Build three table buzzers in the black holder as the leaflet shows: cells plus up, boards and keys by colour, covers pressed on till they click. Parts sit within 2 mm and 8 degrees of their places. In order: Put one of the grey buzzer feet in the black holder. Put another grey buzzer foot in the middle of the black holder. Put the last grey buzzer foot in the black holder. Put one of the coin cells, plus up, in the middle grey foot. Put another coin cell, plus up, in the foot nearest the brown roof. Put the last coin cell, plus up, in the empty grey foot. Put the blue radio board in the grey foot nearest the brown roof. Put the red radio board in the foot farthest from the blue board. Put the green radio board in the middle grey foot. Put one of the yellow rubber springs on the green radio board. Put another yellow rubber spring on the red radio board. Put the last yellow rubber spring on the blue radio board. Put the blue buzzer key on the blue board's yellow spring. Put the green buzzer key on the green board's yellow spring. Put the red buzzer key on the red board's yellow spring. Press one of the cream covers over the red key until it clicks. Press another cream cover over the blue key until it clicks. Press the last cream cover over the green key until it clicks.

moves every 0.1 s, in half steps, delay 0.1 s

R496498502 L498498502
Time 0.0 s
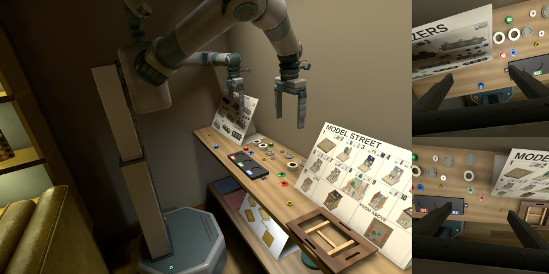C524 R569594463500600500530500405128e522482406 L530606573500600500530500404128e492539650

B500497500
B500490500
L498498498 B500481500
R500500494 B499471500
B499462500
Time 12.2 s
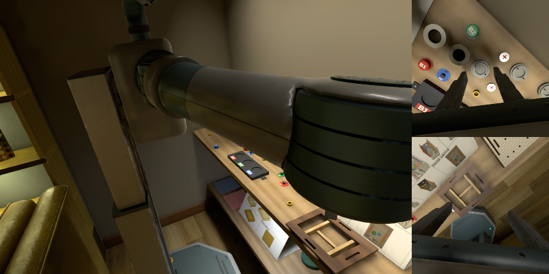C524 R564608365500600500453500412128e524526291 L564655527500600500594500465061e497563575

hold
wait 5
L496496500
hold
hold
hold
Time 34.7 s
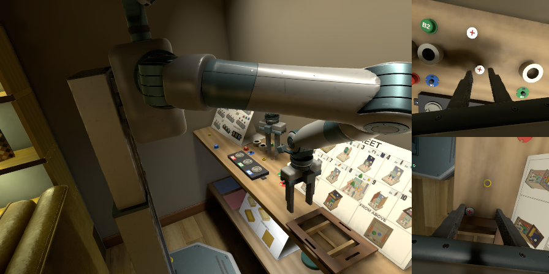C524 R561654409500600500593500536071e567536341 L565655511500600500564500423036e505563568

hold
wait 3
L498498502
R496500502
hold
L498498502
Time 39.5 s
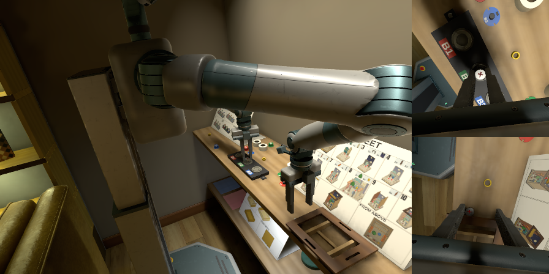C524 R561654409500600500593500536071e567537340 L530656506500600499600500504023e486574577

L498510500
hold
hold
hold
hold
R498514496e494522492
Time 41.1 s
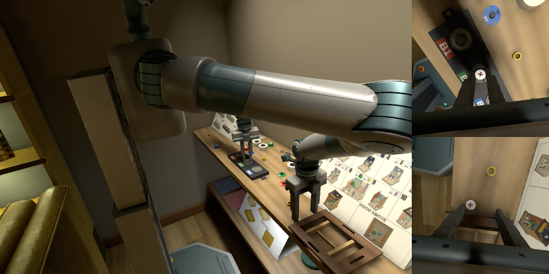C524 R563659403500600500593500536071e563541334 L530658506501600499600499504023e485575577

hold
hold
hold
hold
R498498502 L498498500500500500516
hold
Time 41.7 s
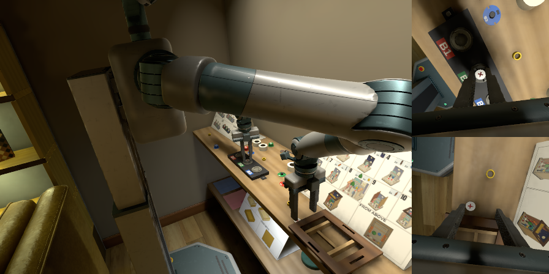C524 R563658404500600500593500536071e564541335 L530658506501600499600499504023e485575577

hold
hold
R494494498500498500500 L498490500
R488486497 L498474500
R477482491500494500466 L509456509500508500500
R465484488500490500500 L530442526502526500500
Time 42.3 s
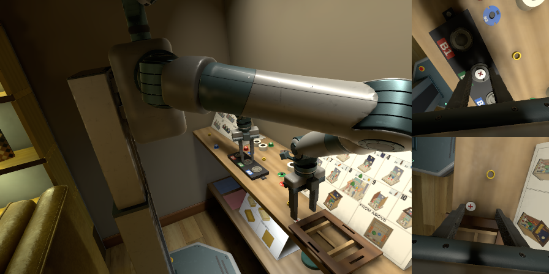C524 R562657404500600500593500537071e564541335 L530657506501600499600499504039e485574577

R463488488500490500500 L559440548506548500497
L591446573508574500500
R486496497500496500500 L614460589510590497500
L626472600512600495500
L631480604512604493500
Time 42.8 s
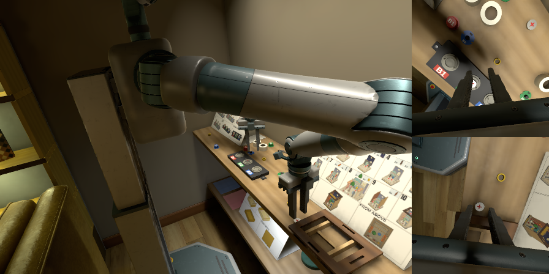C524 R557655402500600500591500541037e563540332 L543647516501600503595500469036e491563580

L628484602509606491500
L614486589507598492500
L588490569507582492500
L559492544506558494500
L532496524504534496500
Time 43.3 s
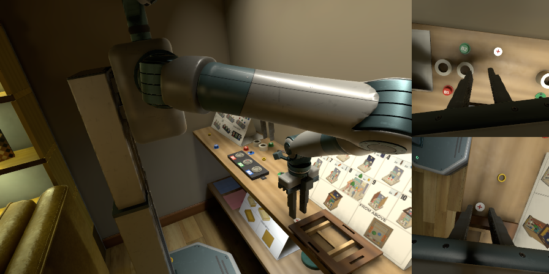C524 R557655402500600500591500542037e562540332 L566644534508600505555500416036e496553581

hold
L502498504
hold
hold
hold
R498514500
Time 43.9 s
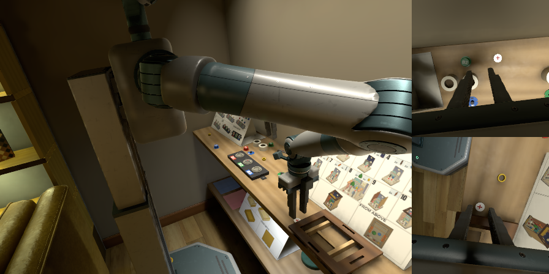C524 R557655402500600500591500542037e562540332 L571644537511599505542500409036e496552581

R498530498e496528504
R498540498e492540500
R496540498e490542499
R498530498
R498518500
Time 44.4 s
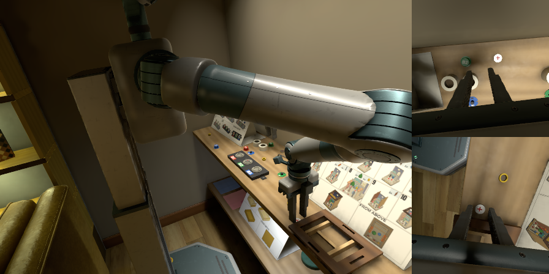C524 R557660402500600500591500542037e561545332 L571644537511599505542500409036e496552581

hold
hold
R498500500
R498500500500500500476
hold
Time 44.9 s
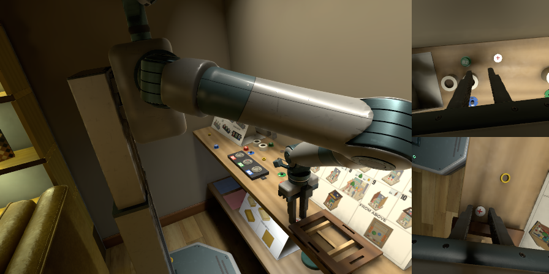C524 R557663402500600500591500542037e561547332 L571644537511599505542500409036e496552581

hold
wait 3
R498480500 L513500487
R498458502 L530504474
R495434514 L555522455
R492420533 L569542446
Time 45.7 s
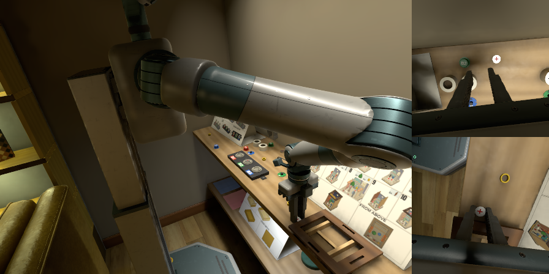C524 R557661402500600500591500542023e561546332 L572644536511599505542500409036e498552579

R482424573 L559556452
R475436612e550488597 L538558468
R465456644e559506639 L517542485
R460470663e556518661
R456484671e547526673
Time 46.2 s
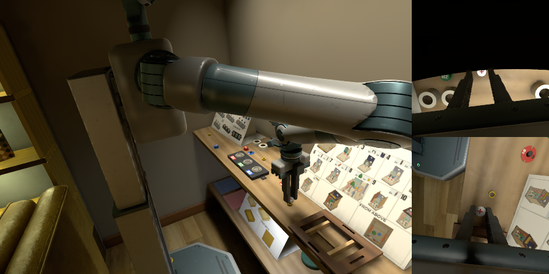C524 R554648417500600500591500542023e567542343 L583654528510599505542500409036e507559568

R456492673e535528678
R456494673 L498498498500500498500
R458496671
R458498673
R458504671
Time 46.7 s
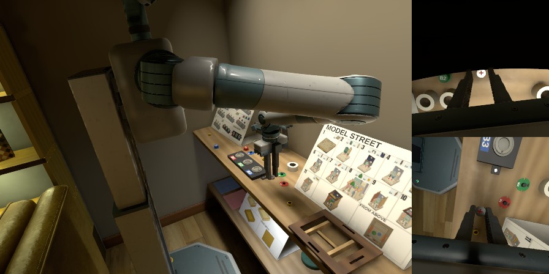C524 R546646451500600499591501542023e574547378 L583655528511599505542500409036e507559568

R458512663e476528660 L500498500
R463520647
R473528608
R482534565
R492526531
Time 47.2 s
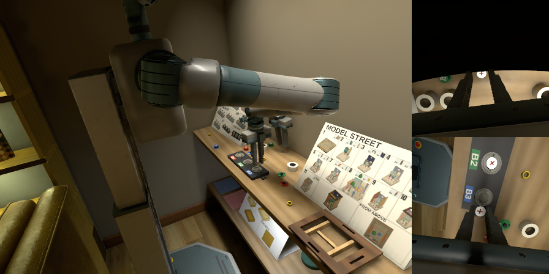C524 R538649482500600499591501542023e569553409 L583655528511599505542500409036e507559568

hold
hold
hold
hold
hold
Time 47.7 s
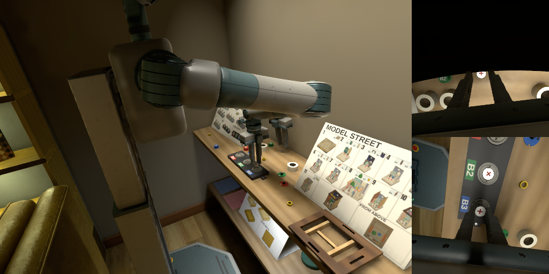C524 R537652486500600500591500542023e568556412 L583655528511599505542500409036e507559568

hold
R500498496 L498498496
R500498494
hold
L498496496
hold
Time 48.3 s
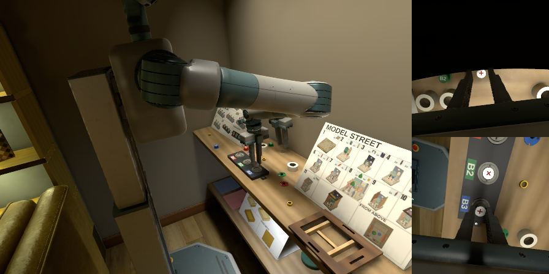C524 R538652486500600500591500542023e568556412 L583655528511599505542500409036e507559568

hold
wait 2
R500506498 L498514498
R500514498 L498528498
R500524498 L498540496
R500528498 L500540496
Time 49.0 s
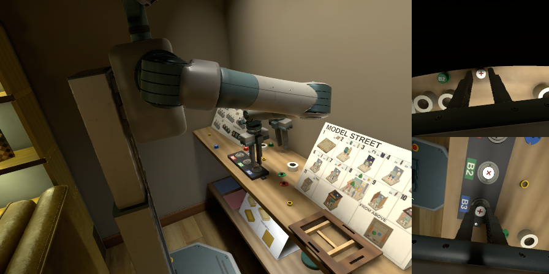C524 R538654486500600500591500542023e567557412 L583658528511599505542500409036e507560567

R498524498 L498530498
R498518498 L498520498500502500500
hold
hold
hold
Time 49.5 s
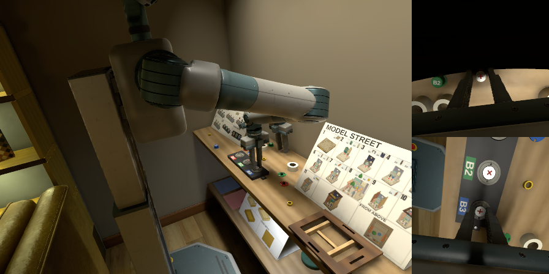C524 R538658486500600500591500542023e566560412 L583663528511599505541500409036e507563565

hold
L498498498502500500477
hold
hold
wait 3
R500498496502500500516
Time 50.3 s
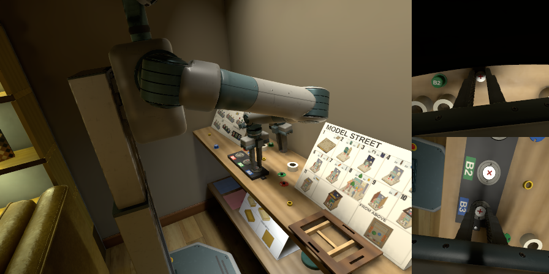C524 R538658486500600500591500542023e566560412 L583663528511599506541500409023e508564565

hold
hold
R498498498500500500500
R498490500 L498488498500498500500
R498472500 L496470498500496500500
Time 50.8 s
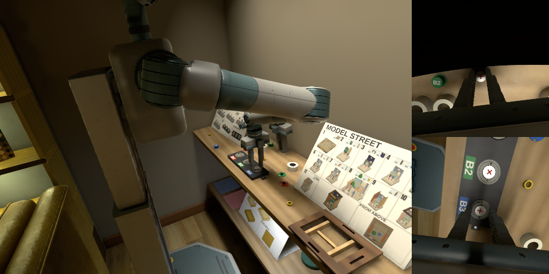C524 R538658486500600501591500542039e566560411 L583663528511599506541500409023e508564565

R483452489 L484446499500484498500
R460438470500504500500 L462426498500462498500
R427440446500506500485e515474479 L428420498498438500500
R397448424500508500500 L392426497498420500500e455474555
R376462407498510500500 L362442496498408502500e441488558
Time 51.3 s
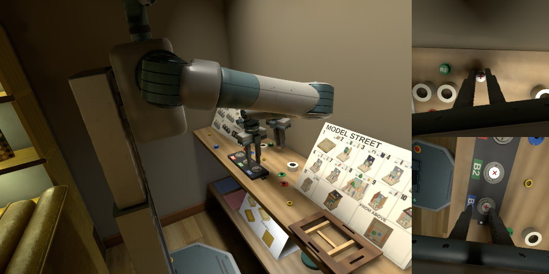C524 R533650483500600501591500541024e568556410 L578653528511599507556500417023e505559570

R362476398498512500500 L337462496500402502500
R357484397498512500500 L325480497500398502500
R359490396500512502500 L319492497500398502500
R376490409500510502500 L323504497498402502500
R403492428500508502500 L331516494498408502500
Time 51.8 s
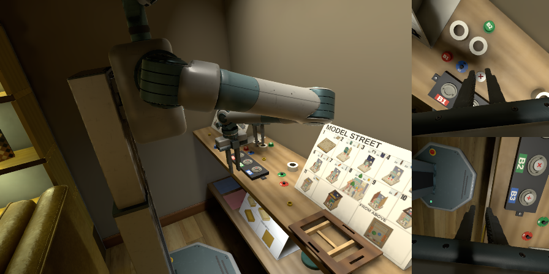C524 R507645464501600500594499534024e567561407 L548646527505599512595499469023e490560582

R437494452498506500500 L361528494500426502500
R464498472 L406536496500450502500
L448534495500472502500
L476522497
hold
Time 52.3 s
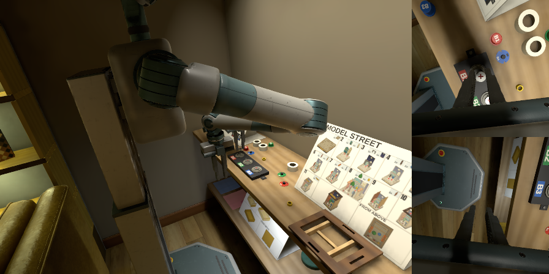C524 R494644454500600500595499530024e564568407 L523651527499599512599499515023e476567586

hold
R498498498
hold
hold
hold
L500506498
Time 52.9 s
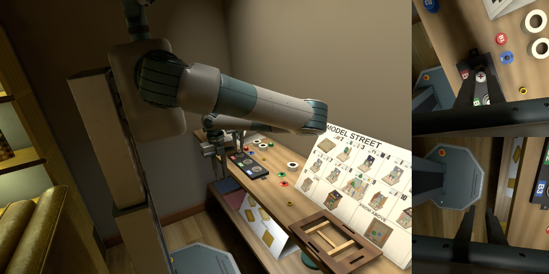C524 R494644454500600500595500530024e564568408 L522652527498599512599500517023e475568586

L500514498502500502500
L498524498
L498526496
L498524498
L498516498
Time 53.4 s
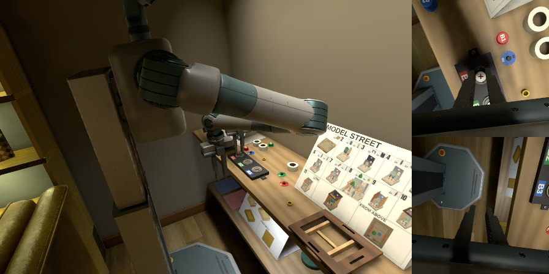C524 R494644454500600500595500530024e564568408 L522656527497599513599501517023e476569585

L498508498
hold
L500500498
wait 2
L500500498500500500516
hold
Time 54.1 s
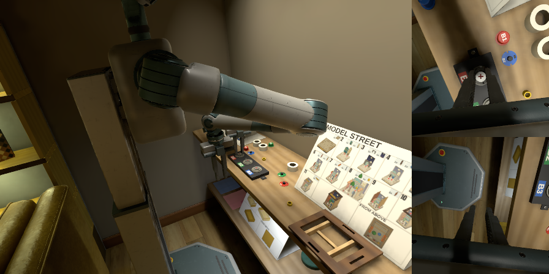C524 R494644454500600500595500530024e564568408 L522658527497599513599500517023e476570585

hold
hold
L498490498
L498476498
L508464504498500498500
L525462511494500498500
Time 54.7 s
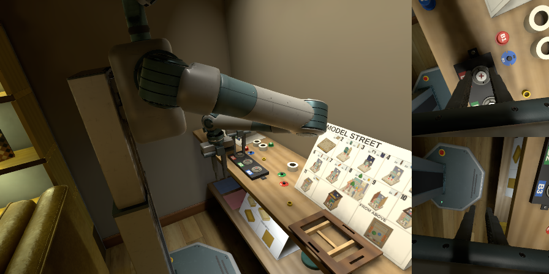C524 R494644454500600500595500530024e564568408 L522656527497599512599500517039e476570585

L552476525490500497485
L581494539486500497500
L591508545484500497500
L578514537484500497500
L556510525488500497500
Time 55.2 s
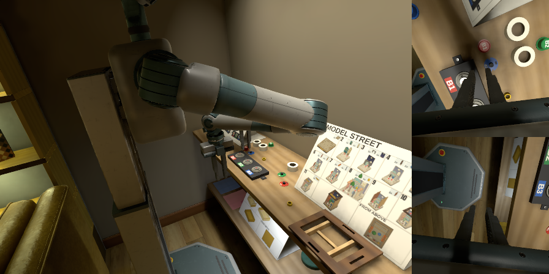C524 R494644454500600500595500530024e564568408 L534654533499600504599501517024e476566587

Le504492502
hold
hold
L500498500
hold
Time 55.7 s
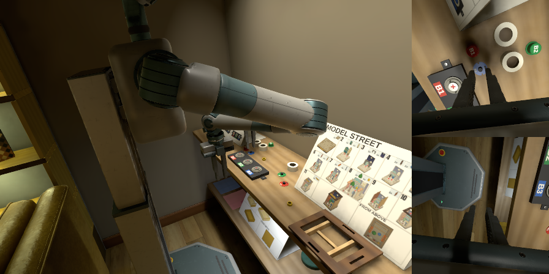C524 R494644454500600500595500530024e564568408 L540655536500600500599500517024e477564587

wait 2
L498514498
L498528496
L498538496
L498538496
L498530498
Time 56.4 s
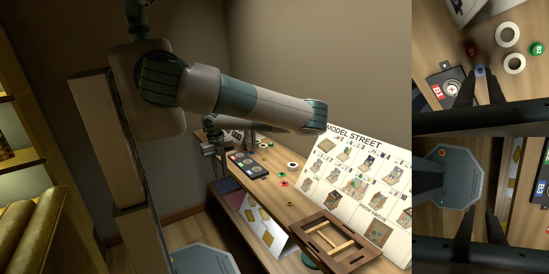C524 R494644454500600500595500530024e564568408 L540659536500600500599500517024e477566587

L498518498
L500508498
hold
hold
hold
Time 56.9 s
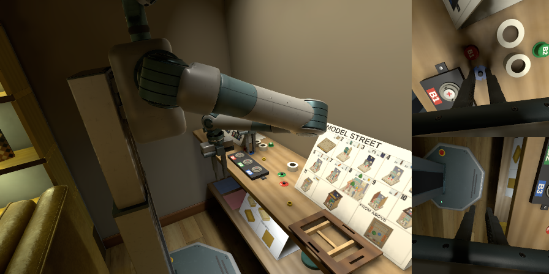C524 R494644454500600500595500530024e564568408 L540663536500600500599500517024e477568585

L498498498500500500476
hold
hold
hold
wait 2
L500476496
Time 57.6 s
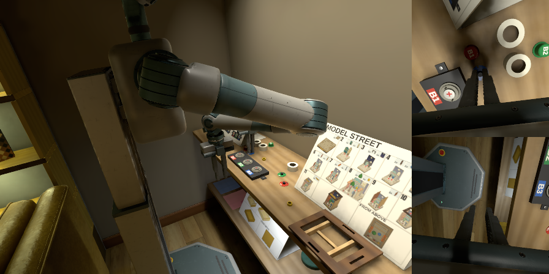C524 R494644454500600500595500530024e564568408 L540663536500600500599500517011e477568585

L500454492
L498428472
L497416444
L494422402
L494434364500498500500
